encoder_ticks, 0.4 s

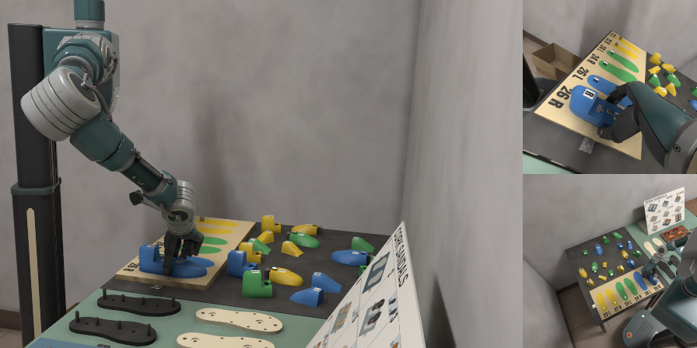R joints 1 80 -51 113 109 -32 -66, 257 -240 34, -19 8 -98, 37 93 1, 50, tips 15 13 124, 24 76 126, 6 80 125, -10 43 56, -22 42 51. Torso joints 746. Base. Camera 260 -1413 511, 17 96 -21, 99 -16 4
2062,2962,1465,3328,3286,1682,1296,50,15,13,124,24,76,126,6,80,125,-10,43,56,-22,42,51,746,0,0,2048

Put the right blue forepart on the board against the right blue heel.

2075,3010,1486,3371,3310,1668,1318,59,15,8,124,24,83,126,6,85,125,-11,42,56,-21,42,51,746,0,0,2048
